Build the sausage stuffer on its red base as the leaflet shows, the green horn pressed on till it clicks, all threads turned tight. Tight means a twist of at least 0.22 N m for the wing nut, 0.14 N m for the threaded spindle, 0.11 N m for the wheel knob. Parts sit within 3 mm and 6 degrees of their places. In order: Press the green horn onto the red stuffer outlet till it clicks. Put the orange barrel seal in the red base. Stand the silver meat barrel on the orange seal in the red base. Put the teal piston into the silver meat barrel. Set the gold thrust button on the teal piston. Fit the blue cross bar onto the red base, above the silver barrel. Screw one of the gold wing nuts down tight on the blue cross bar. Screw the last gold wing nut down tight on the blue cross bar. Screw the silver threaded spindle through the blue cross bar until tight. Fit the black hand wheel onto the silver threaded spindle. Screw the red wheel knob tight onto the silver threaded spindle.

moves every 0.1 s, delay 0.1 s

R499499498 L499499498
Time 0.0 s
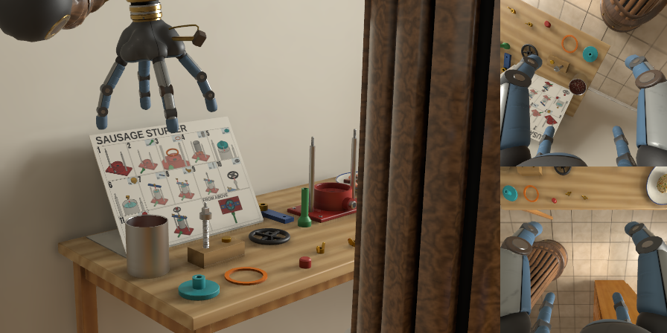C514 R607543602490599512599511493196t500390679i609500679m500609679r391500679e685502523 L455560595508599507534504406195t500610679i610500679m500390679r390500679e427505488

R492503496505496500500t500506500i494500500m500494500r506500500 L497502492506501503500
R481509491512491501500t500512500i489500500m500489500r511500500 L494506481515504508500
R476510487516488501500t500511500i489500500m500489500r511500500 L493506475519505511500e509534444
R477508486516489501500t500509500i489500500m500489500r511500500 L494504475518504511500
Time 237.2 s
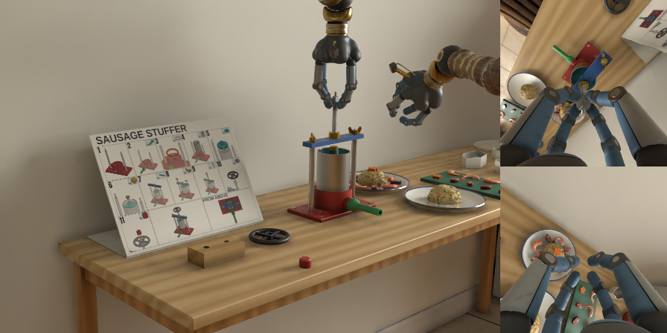C514 R616589778470561574590492543028t500476679i524500679m500524679r477500679e651539623 L559575729500600501408501461020t500520678i521500678m500480679r481500678e526483631

L501499498500548500500
L501499498500547500500e498490505
L501500498500547499500t500472482i462502473m502542467r539500471
L500499498500548499500
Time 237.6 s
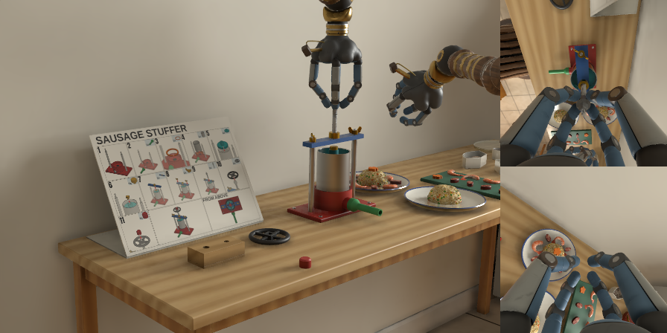C514 R616589778470561574590492543028t500476679i524500679m500524679r477500679e651540623 L560575729501600500405501532020t500520678i521500678m500480679r481500678e525479633

L500499498501548500500e499491505
L501499498501548500500
L500499498500548500500
L500499498500548500500e501492506
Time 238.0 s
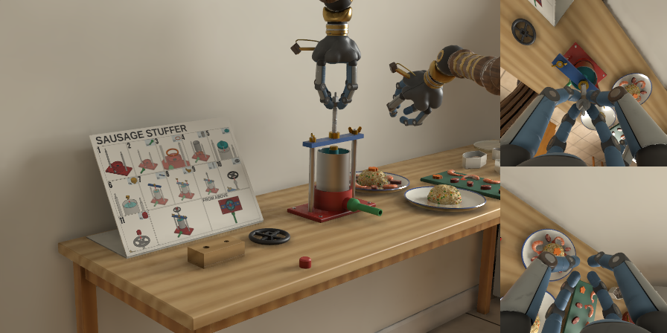C514 R616589778470561574590492543028t500476679i524500679m500524679r477500679e651539623 L560575728501600499451501587020t500520678i521500678m500480679r481500678e525476634

L500499498500544500500e500487507
L500499498500527500500
hold
L500499499500501499500
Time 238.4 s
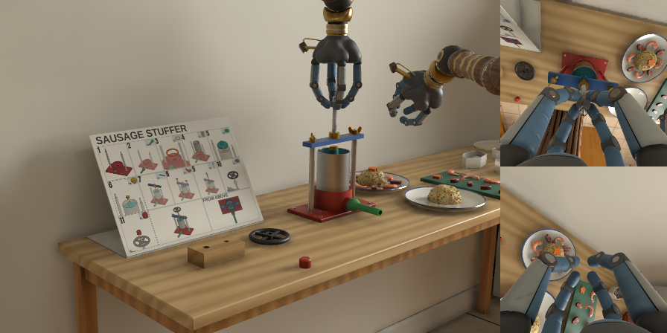C514 R616589778470561574590492543028t500476679i524500679m500524679r477500679e651539623 L560575728501600499491501600020t500520678i521500678m500480679r481500678e524472636

hold
L500499498500500500500
Lt500479487i470501481m502533477r531500479
Lt500492496i489500495m501512494r511500494
Lt500501500i501500500m500499500r499500500
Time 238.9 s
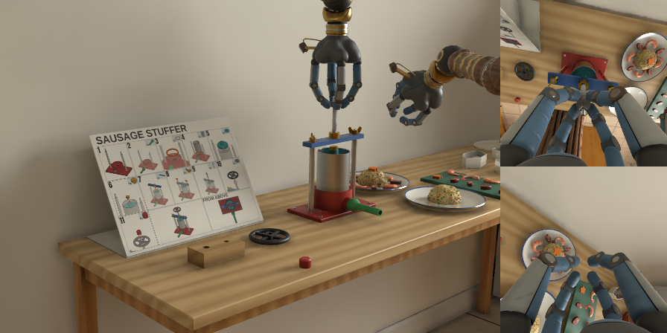C514 R616589778470561574590492543028t500476679i524500679m500524679r477500679e651539623 L560575728501600499491501600023t500521679i522500679m500479679r479500679e524472636

Lt500501500m500499500r499500500
Lt500502500i501500500m500499500r499500500
Lt500502499i502500499m500499499r499500499
Lt500504499i504500499m500497499r497500499
Lm500496499r496500499
Lt500501500i502500500m500497500r497500500
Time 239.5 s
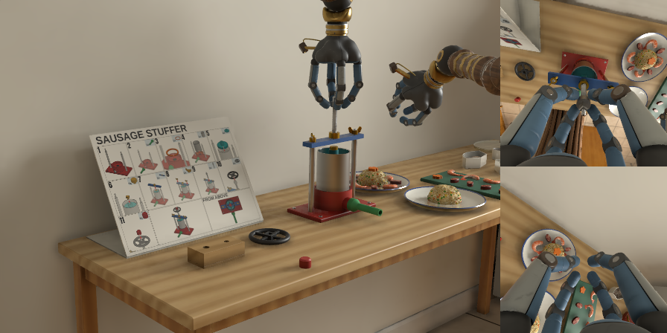C514 R616589778470561574590492543028t500476679i524500679m500524679r477500679e651539623 L560575728501600499491501600031t500526678i526500678m500476678r476500678e524472636

Lt500500501m500497501r497500501
L500499499500497500500i500500501
L501499499501480501500m500499500e505519494
L501499498501461501500t500501500e508535487
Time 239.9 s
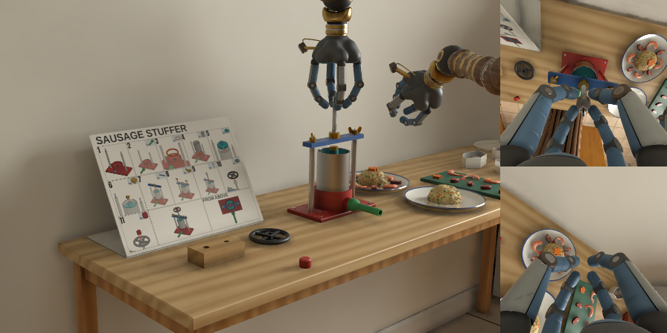C514 R616589778470561574590492543028t500476679i524500679m500524679r477500679e651539623 L560575729501600499479501598033t500526679i527500679m500473679r474500679e525475635

L500500497500453501500
L500499498500452501500
L500499499500452501500
L501500498500452500500
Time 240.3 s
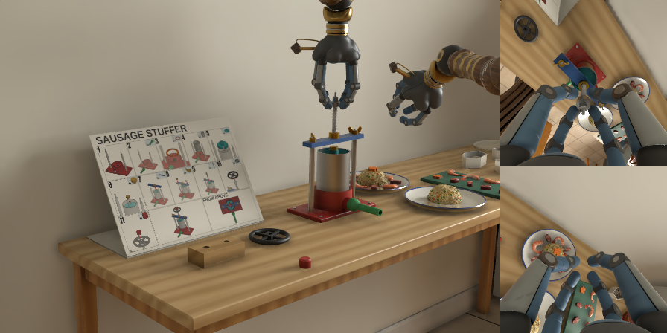C514 R616589778470561574590492543028t500476679i524500679m500524679r477500679e651539623 L559575729500600500419500559034t500527679i527500679m500473679r473500679e528485631

L501499498500452500500
L501499498500451500500
L500499498500451501500e507509499
L500500498500450501500
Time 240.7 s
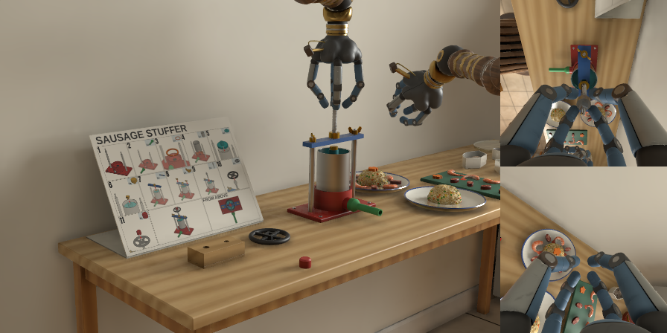C514 R616589778470561574590492543028t500476679i524500679m500524679r477500679e651539623 L560575728500600500401500488034t500527679i527500679m500473679r473500679e530490629

L500499498500450500500
L501500498500450500500e508510499
L500499499500450500500
L500499499500450500500
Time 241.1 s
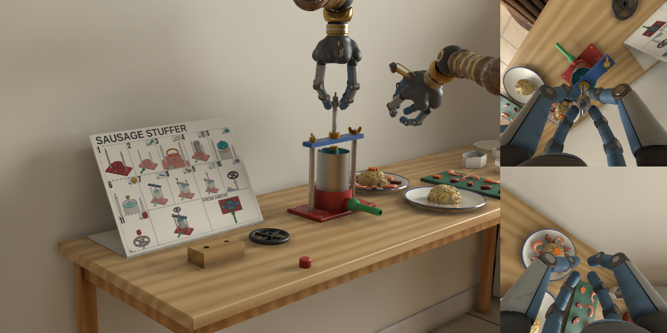C514 R616589778470561574590492543028t500476679i524500679m500524679r477500679e651540623 L560575728500600500437500423034t500527679i527500679m500473679r473500679e533495628

L500499498500450500500
L501500498500450501500e510509499
L501500498500450501500
L500499498500450500500
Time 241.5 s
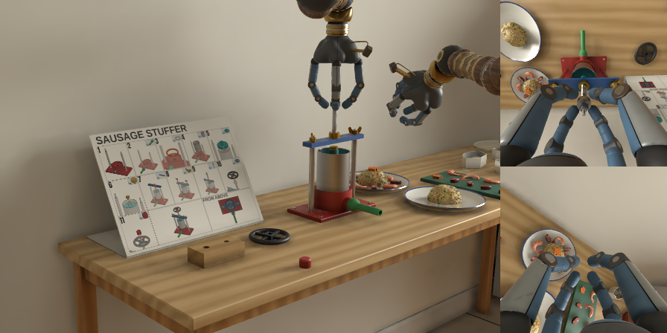C514 R616589778470561574590492543028t500476679i524500679m500524679r477500679e651539623 L560575728500600500508500400034t500527679i527500679m500473679r473500679e538500626

L500499498500450500500e510509499
L500499499500451501500
L501499499500451500500
L500499498500450500500
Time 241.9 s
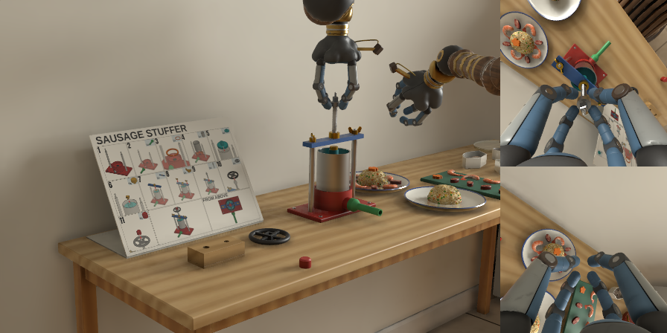C514 R616589778470561574590492543028t500476679i524500679m500524679r477500679e651540623 L560575729501600500575499433034t500527679i527500679m500473679r473500679e543505625

L500499498500450501500e511507500
L501499498500450501500
L501499498500450500500
L500500498500462500500
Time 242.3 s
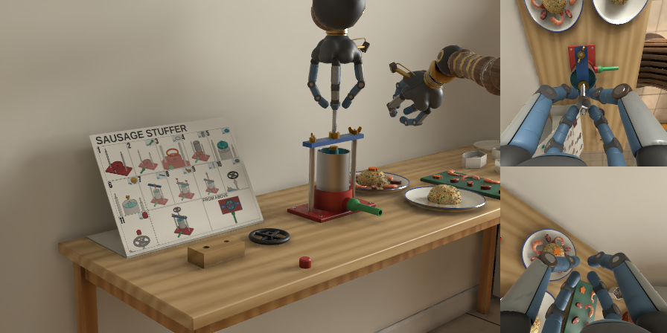C514 R616589778470561574590492543028t500476679i524500679m500524679r477500679e651540623 L560575728501600499600499504034t500527679i527500679m500473679r473500679e549509625

L500500498500482501500
hold
L500498499
hold
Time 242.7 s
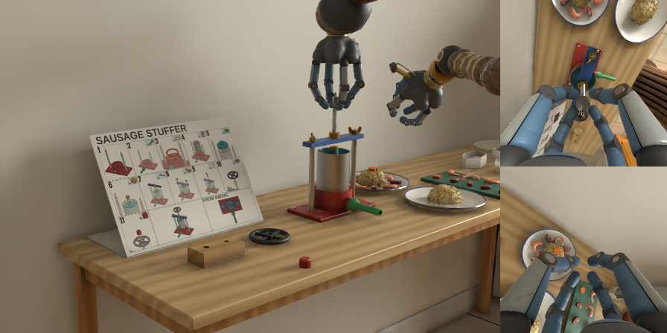C514 R616589778470561574590492543028t500476679i524500679m500524679r477500679e651540623 L560575728500600499598500520034t500527679i527500679m500473679r473500679e550510625

hold
Lt500497500i497500500m500503500r503500500
Lt500495500i495500500m500505500r505500500
Lt500495500i495500500r505500500
Lt500495500i495500500m500505500r505500500
Lt500495500i495500500m500501500r501500500
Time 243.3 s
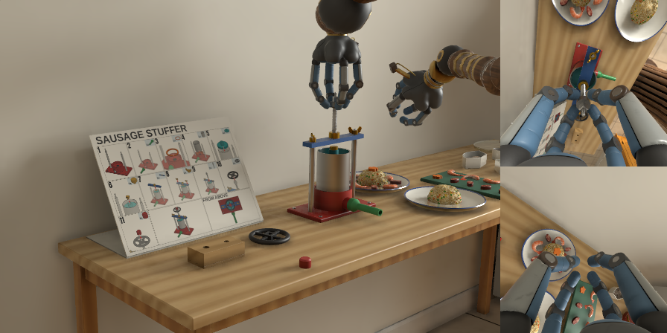C514 R616589778470561574590492543028t500476679i524500679m500524679r477500679e651540623 L560575728500600499598500520026t500522679i523500679m500477679r477500679e550510625

Lt500490494i484500491m500516491r516500491
Lt500480487i470500480m500531480r531500480
Lt500474482i462500471m500539472r539500472
L500498498501503500500t500474483m500538472r539500472
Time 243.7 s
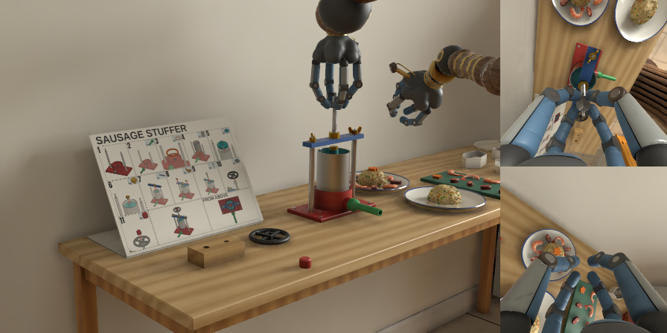C514 R616589778470561574590492543028t500476679i524500679m500524679r477500679e651540623 L560575728500600499598500520021t500520678i520500678m500479678r479500678e550510625

L500498498501521500500t500474482i462500471m500539471r539499471e491493501
L500498498500541500500
L500498498500550500500m500538472
L500498498500551499500
